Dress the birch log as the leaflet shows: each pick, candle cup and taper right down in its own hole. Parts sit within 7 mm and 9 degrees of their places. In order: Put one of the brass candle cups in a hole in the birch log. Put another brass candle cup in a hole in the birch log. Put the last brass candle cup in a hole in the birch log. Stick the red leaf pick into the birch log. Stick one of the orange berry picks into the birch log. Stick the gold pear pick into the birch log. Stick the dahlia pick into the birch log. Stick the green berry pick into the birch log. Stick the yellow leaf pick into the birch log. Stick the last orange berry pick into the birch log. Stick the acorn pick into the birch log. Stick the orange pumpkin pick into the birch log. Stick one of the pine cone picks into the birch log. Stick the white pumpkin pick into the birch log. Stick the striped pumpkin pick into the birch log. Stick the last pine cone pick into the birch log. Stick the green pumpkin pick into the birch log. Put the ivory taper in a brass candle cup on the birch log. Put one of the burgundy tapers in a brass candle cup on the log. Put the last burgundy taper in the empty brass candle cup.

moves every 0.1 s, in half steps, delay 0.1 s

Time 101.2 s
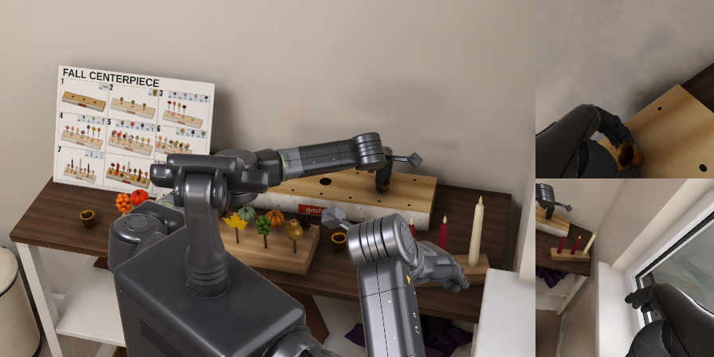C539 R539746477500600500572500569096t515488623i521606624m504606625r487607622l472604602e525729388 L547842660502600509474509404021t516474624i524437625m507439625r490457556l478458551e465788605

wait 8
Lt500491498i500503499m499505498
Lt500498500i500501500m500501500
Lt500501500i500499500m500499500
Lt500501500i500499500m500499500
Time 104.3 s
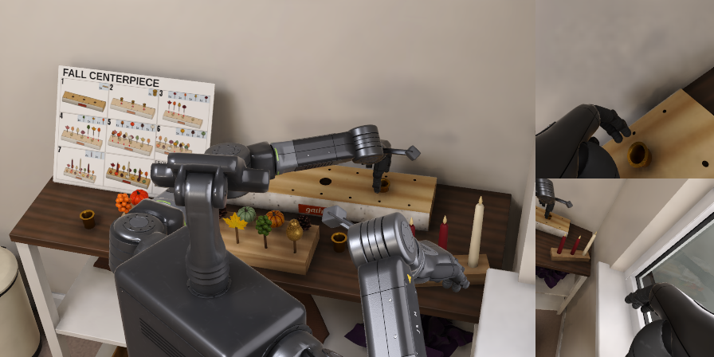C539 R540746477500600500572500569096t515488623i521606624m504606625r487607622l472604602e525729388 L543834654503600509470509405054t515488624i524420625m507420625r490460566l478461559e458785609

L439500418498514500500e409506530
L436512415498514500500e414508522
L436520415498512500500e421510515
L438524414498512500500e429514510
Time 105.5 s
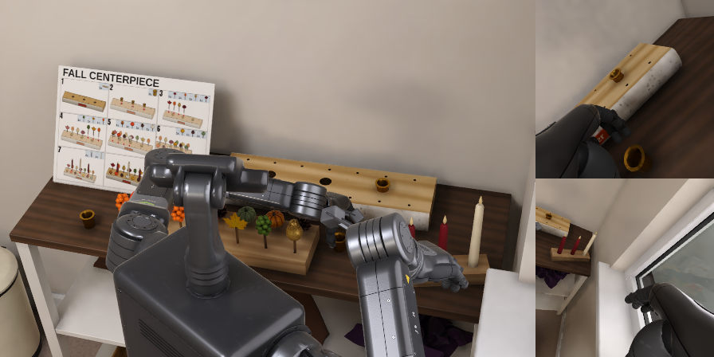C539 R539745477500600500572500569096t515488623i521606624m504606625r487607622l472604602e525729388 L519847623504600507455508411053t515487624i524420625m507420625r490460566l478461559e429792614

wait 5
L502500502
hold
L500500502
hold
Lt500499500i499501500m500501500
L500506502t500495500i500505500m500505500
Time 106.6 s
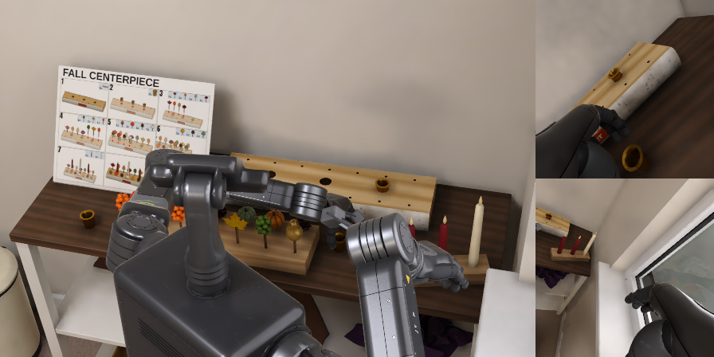C539 R539746477500600500572500569096t515488623i521606624m504606625r487607622l472604602e525729388 L519847623504600507455508411052t515487624i524420625m507420625r490460566l478461559e429793614

L500514502502502502500i500505500
L498518502t500495500i500505500m500505500
L498518502t500496500i500505500m500505500
L498516502m500505500
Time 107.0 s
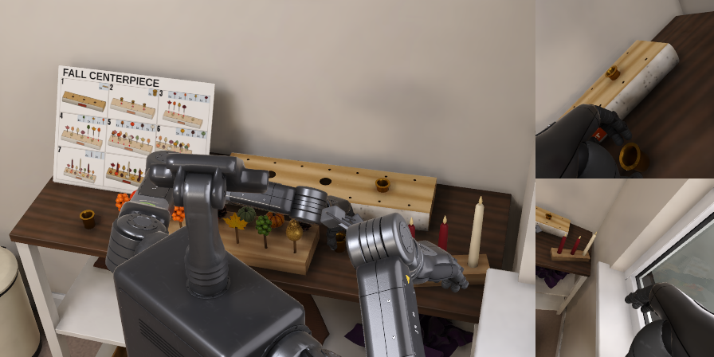C539 R539746477500600500572500569096t515488623i521606624m504606625r487607622l472604602e525729388 L519850623503600508454509412040t515482624i524426625m507426625r490460566l478461559e429794614

L500512502t499497500i500504500m500505500
L500506502t499497500i500504500m500505500
Lt500496500i500504500m500505500
Lt500496500i500504500m500505500
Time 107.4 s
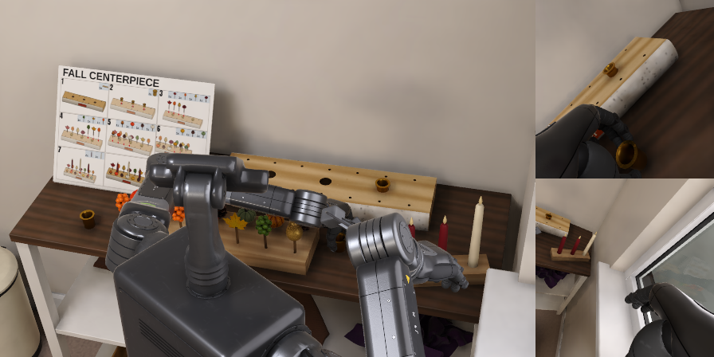C539 R539746477500600500572500569096t515488623i521606624m504606625r487607622l472604602e525729388 L519852623503600508454509412030t515477624i524432625m507433625r490460566l478461559e429795614

Lt500496500i500504500m500505500
Lt500496500i500504500m500505500
Lt500496500i500504500m500505500
Lt500499500i499500500m500501499
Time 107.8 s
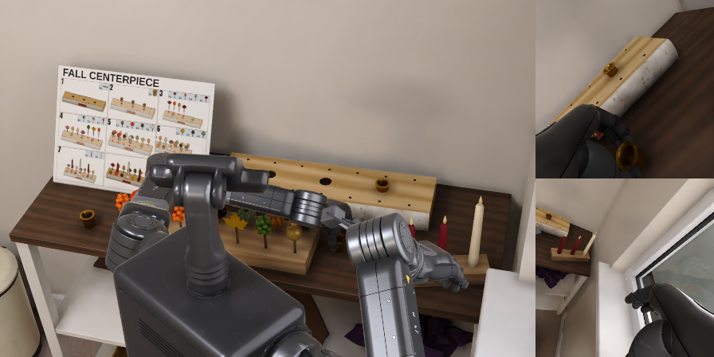C539 R539746477500600500572500569096t515488623i521606624m504606625r487607622l472604602e525729388 L519852623503600508454509412024t515475624i524435625m507437626r490460566l478461559e429795614

Lt500493498i499502499m500503498r500500499l500500499
L500492502t501488497i499504498m499505497r500500497l501500497
L500482502t501486496i499506498m499507497
L501464510t501488497r500500497l501499497
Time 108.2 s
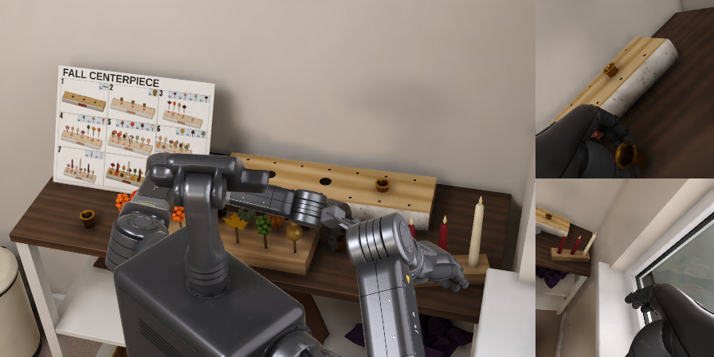C539 R539746477500600500572500569096t515488623i521606624m504606625r487607622l472604602e525729388 L519850624503600508454509412021t515473624i523436625m506437625r490460563l479461557e429794614

L498450520i499506499r500500497l501500498
L495442543m500507498l500500498e487464509
L491442565r500500497l500500498
L487448586
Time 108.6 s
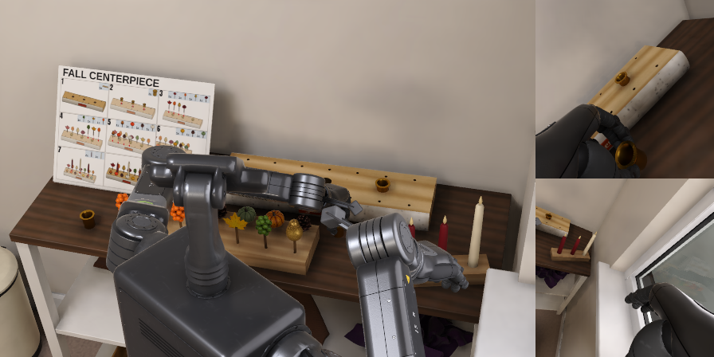C539 R539745477500600500572500569096t515488623i521606624m504606625r487607622l472604602e525728388 L518841631503600508454509412021t515473624i523436625m506438625r490460560l479461555e427788616

L487456596t500488497r500499497l500499498
L485462602
L485466604
L485474602r499499499l500499498
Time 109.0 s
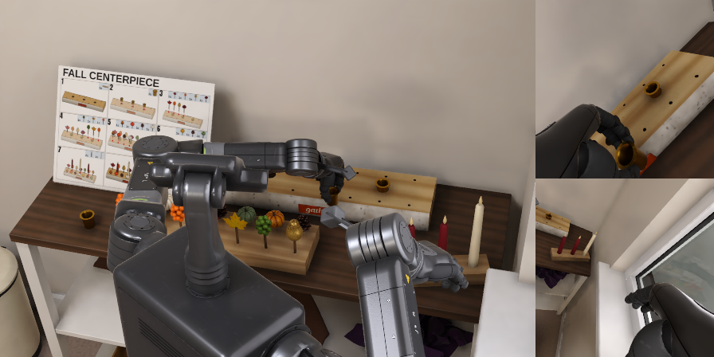C539 R539746477500600500572500569096t515488623i521606624m504606625r487607622l472604602e525728388 L516833650503600508454509412021t515473624i523436625m506438625r491459557l479460553e424784616

L487482598e504484504
L489500584e510490503
L491516563r500498499
L494528535
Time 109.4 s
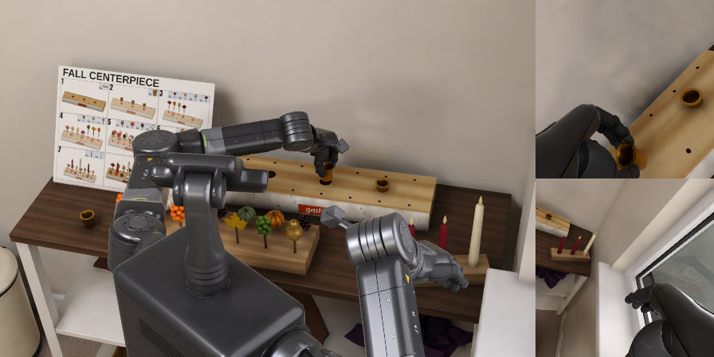C539 R539746477500600500572500569096t515488623i521606624m504606625r487607622l472604602e525729388 L514833666503600508454508412021t515473624i523436625m506438625r490458556l478459551e425782617

L498526516
L500516504
hold
hold
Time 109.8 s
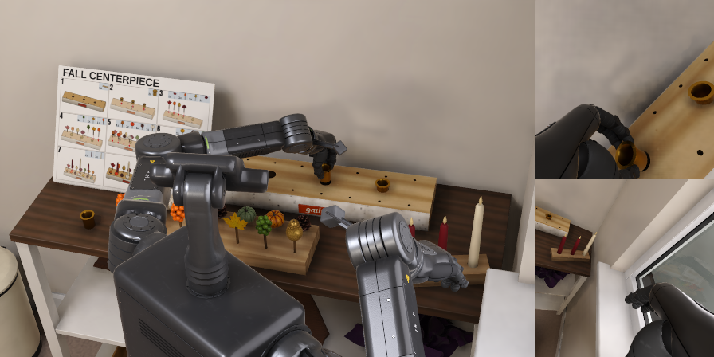C539 R539745477500600500572500569096t515488623i521606624m504606625r487607622l472604602e525729388 L514836668503600508454509412021t515473624i523436625m506438625r490457556l478459551e426784617

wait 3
L500500502
L502502504
L502504504t499489497m500507497
L502506502
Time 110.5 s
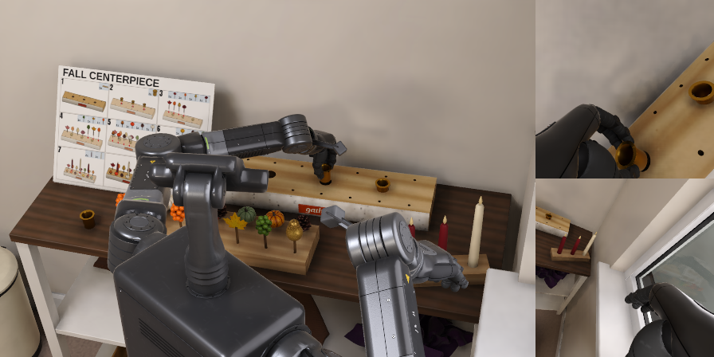C539 R539746477500600500572500569096t515488623i521606624m504606625r487607622l472604602e525729388 L514837669503600508454509412021t515473624i523436625m506438625r490457556l478459551e426784617

L500510502
L500512500
L500512500
L500510500
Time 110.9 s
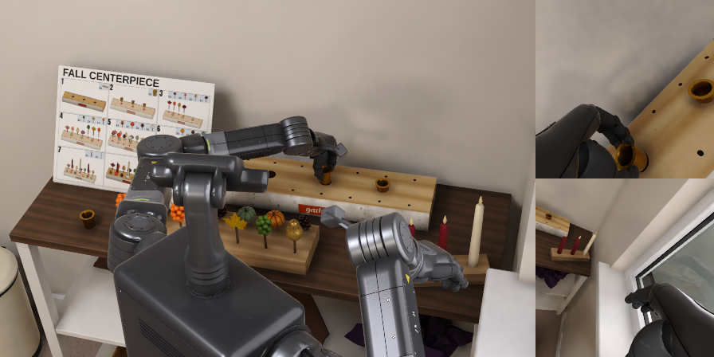C539 R539746477500600500572500569096t515488623i521606624m504606625r487607622l472604602e525729388 L514839669503600508454509412021t514473623i523436625m506438625r490457556l478459551e426785616

L500510500
L500512500
L500512500
L500512500
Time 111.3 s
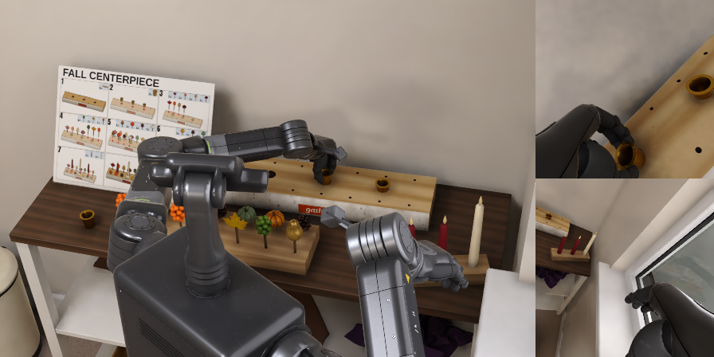C539 R539746477500600500572500569096t515488623i521606624m504606625r487607622l472604602e525729388 L514842669503600508454509412021t514473623i523436625m506438625r490457556l478459551e427786616

hold
L500504500t501488497
hold
hold
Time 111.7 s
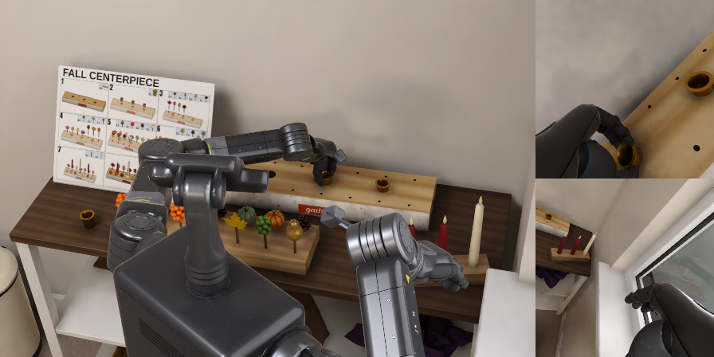C539 R539746477500600500572500569096t515488623i521606624m504606625r487607622l472604602e525729388 L514842669503600508454509412021t514473623i523436625m506438625r490457556l478459551e427787616

Lt501492499i500504499m500505498
Lt500498500i500501500m500501500
Lt500501500i500499500m500499500
Lt500502500i499499500m500499500
Lt500503500i499498500m500499500
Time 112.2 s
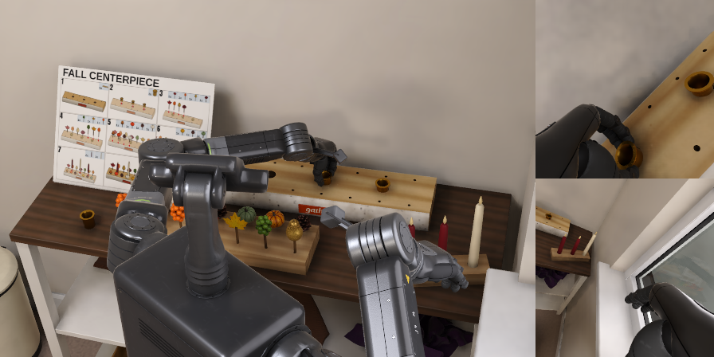C539 R539746477500600500572500569096t515488623i521606624m504606625r487607622l472604602e525729388 L514842669503600508454509412023t514473624i524434625m506436626r490457556l478459551e427787616

Lt500504500i500498500m500498500
Lt500509500i500492499m500490499r500501502l500501501
Lt501517501i500487500m500483499r500500504l500502505
Lt501520501m500487500r500501504
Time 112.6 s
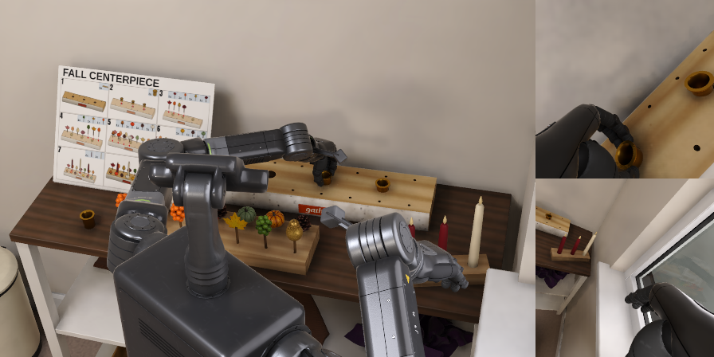C539 R539746477500600500572500569096t515488623i521606624m504606625r487607622l472604602e525729388 L514842669503600508454509412038t514479623i523426625m506426625r490458558l478460552e427787616

Lt501518500r500502506
Lt501514500i501498500m500499500r500502505l501500502
Lt501510500r500501504l501500502
hold
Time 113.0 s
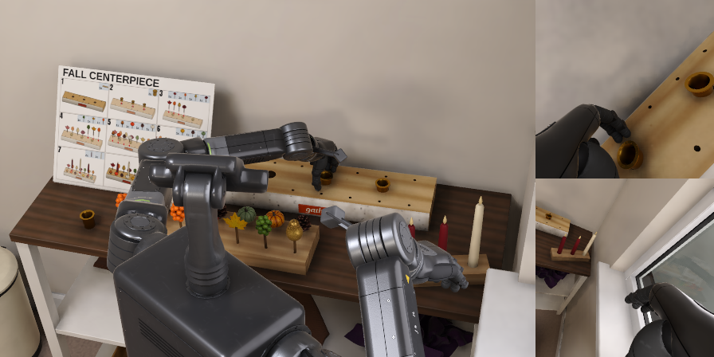C539 R539746477500600500572500569096t515488623i521606624m504606625r487607622l472604602e525729388 L514842669503600508454509412059t515494624i524420625m506420625r490460564l479461557e427787616

Lt500504500r500500502l500500502
Lt500503500
Lt500502500l500500502
L500502498t500501500
L500490500t500500501
L494478499t500500501
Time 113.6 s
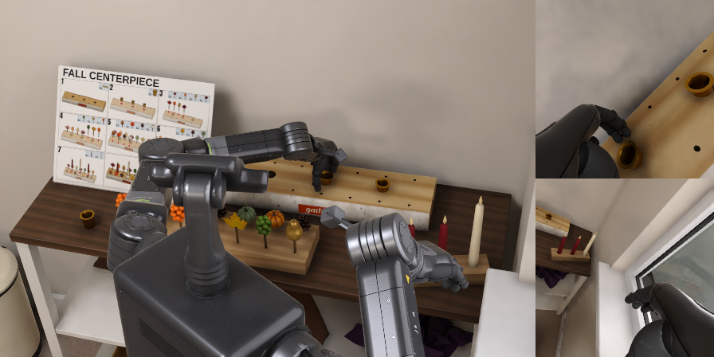C539 R539746477500600500572500569096t515488623i521606624m504606625r487607622l472604602e525729388 L514842669503600508454508412059t515494624i524420625m506420625r490460566l478461559e427786616

L475464497500498498500t500497500
L449462494t500494500
L419466491500496500500t500494500
L398472487500496500500
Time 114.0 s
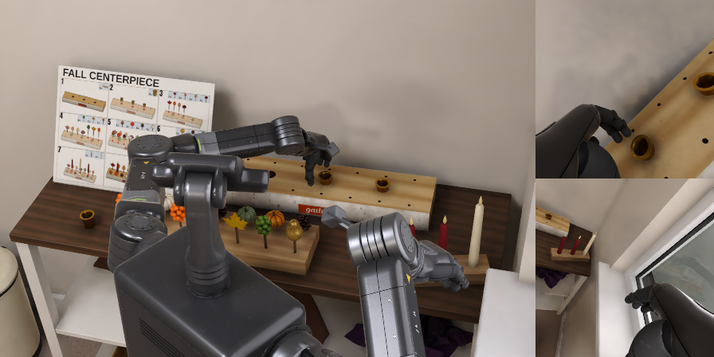C539 R539746477500600500572500569096t515488623i521606624m504606625r487607622l472604602e525729388 L505836668504600508455509411054t515489625i524420625m506420625r490460566l478461559e417784616

L388478484500494500500e391472482
L386482485498494500500
L386482485498494500500
L386482485498496500500
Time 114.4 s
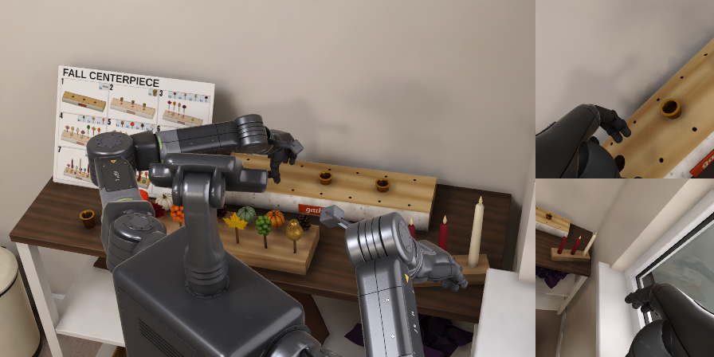C539 R539745477500600500572500569096t515488623i521606624m504606625r487607622l472604602e525728388 L483832665504600508459509409053t515488625i524420625m506420625r490460566l478461559e397779612

L386482485500496500500
L386482485500496500500
L388482484498494500500
L388480486
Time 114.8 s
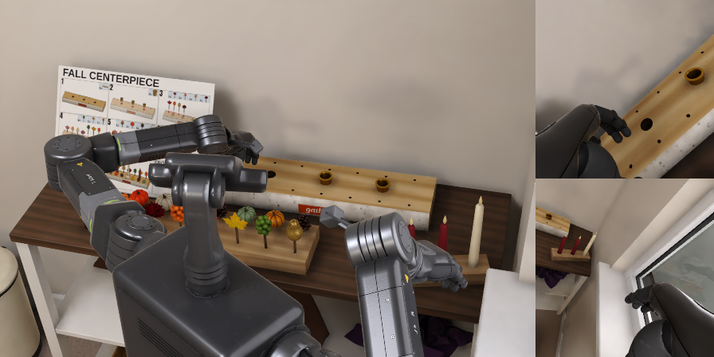C539 R539745477500600500572500569096t515488623i521606624m504606625r487607622l472604602e525728388 L461828662504600509462509408053t515487625i524420625m506420625r490460566l478461559e378773603

L388480486498496500500
L388480486500496500500
L388482484500494502500
L386480485500494502500e439466422
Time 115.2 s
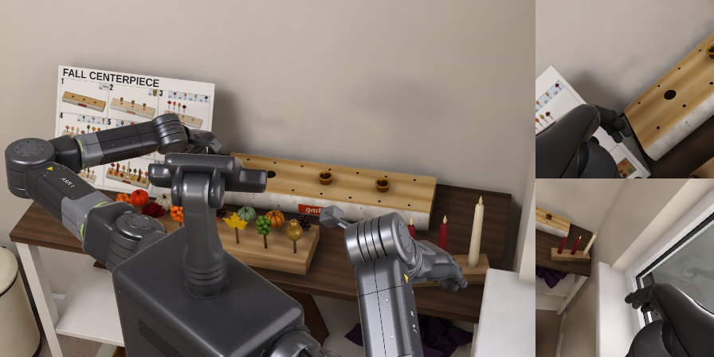C539 R539745477500600500572500569096t515488623i521606624m504606625r487607622l472604602e525728388 L439825660503600509464509407053t515487625i524420625m506420625r490460566l478461559e364765590

L388482484498494500500e447470423
L388482484e451472419
L388482484498496500500
L388484484500494500500
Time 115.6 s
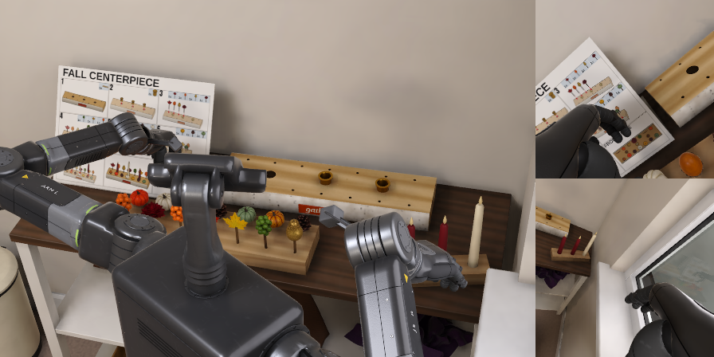C539 R539745477500600500572500569096t515488623i521606624m504606625r487607622l472604602e525728388 L416821657503600508467509406053t515487625i524420625m506420625r490460566l478461559e354759575

L388486486500494500500
L386494487500494500500
L388504484e481486438
L390518484498496500500e484498445
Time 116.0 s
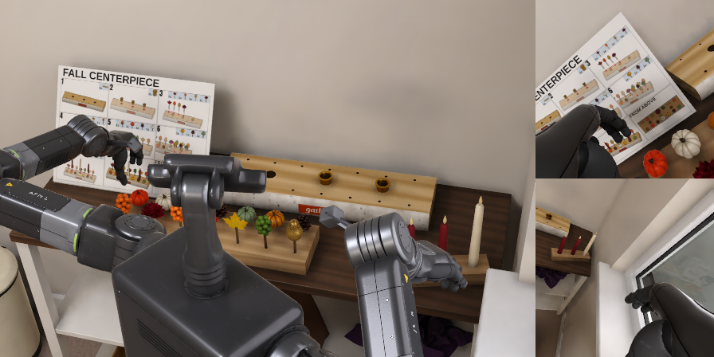C539 R539745477500600500572500569096t515488623i521606624m504606625r487607622l472604602e525728388 L394820655503600508471509405053t515487625i524420625m506420625r490460566l478461559e349754562

L396536485500496500500e487506459
L408556488500494502500e489518469
L424576490e492526487
L447586494
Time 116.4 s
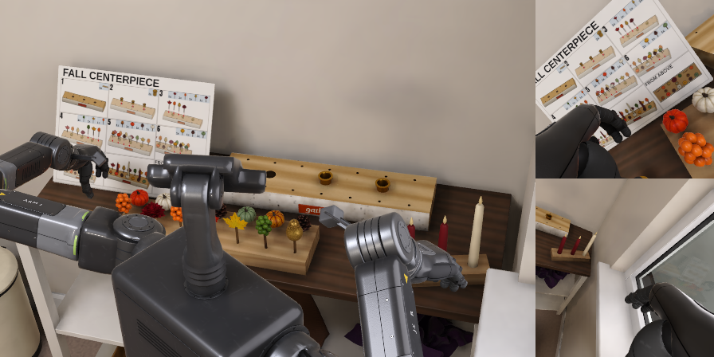C539 R539745477500600500572500569096t515488623i521606624m504606625r487607622l472604602e525728388 L375830653503600508474509404053t515487625i524420625m506420625r490460566l478461559e347757556

L469584495
L488568497500498500500
L496550498
L500532500
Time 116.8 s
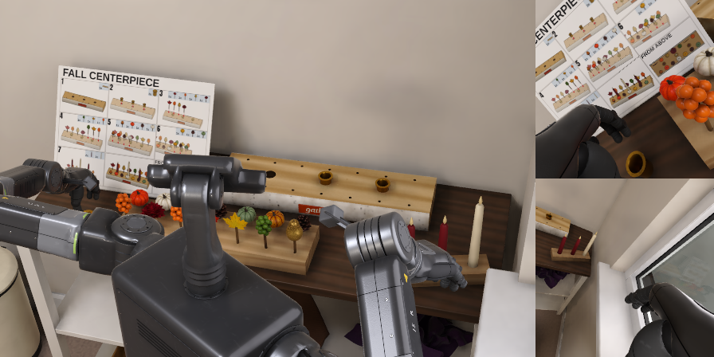C539 R539745477500600500572500569096t515488623i521606624m504606625r487607622l472604602e525728388 L371845652503600508474509404053t515487625i524420625m506420625r490460566l478461559e347761559

hold
hold
L504498500
hold
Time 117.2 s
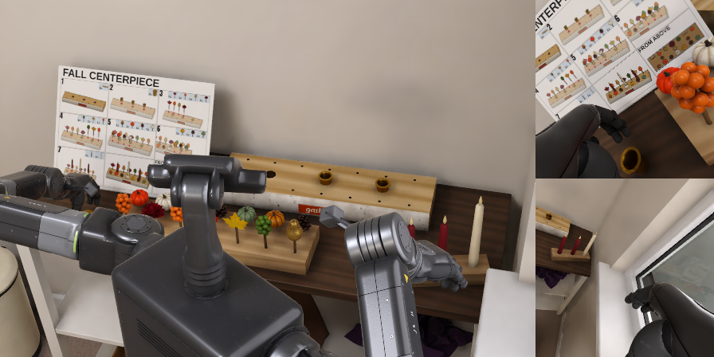C539 R539745477500600500572500569096t515488623i521606624m504606625r487607622l472604602e525728388 L371847652503600508475509404053t515487625i524420625m506420625r490460566l478461559e347762560

Li500501500m500501500
L502506500t500496499i500505500m500505500
L498514502500502502500
L496520502t500496500i500505500m500505500
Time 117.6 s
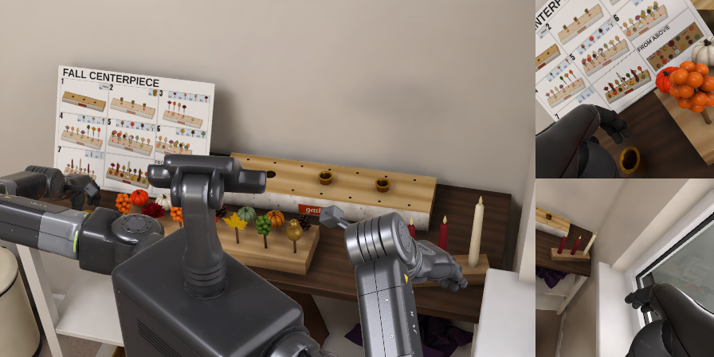C539 R539745477500600500572500569096t515488623i521606624m504606625r487607622l472604602e525728388 L370848652502600508474509404046t515484624i524424625m506423625r490460566l478461559e347762561

L496518502t500496500i500505500m500505500
L498514500t500496500i500505500m500505500
L500510502t499496500i500505500m500505500
Lt499496500i500505500m500505500
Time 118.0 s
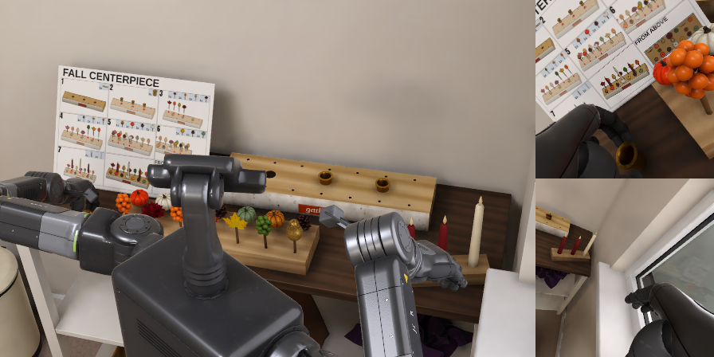C539 R539745477500600500572500569096t515488623i521606624m504606625r487607622l472604602e525728388 L369851653502600508474509404036t515480624i524430625m506429625r490460566l478461559e348764562

L502502500t500496500i500505500m500505500
L502498500t500496500i500505500m500505500
Lt500496500i500505500m500505500
Lt500496500i500505500m500505500
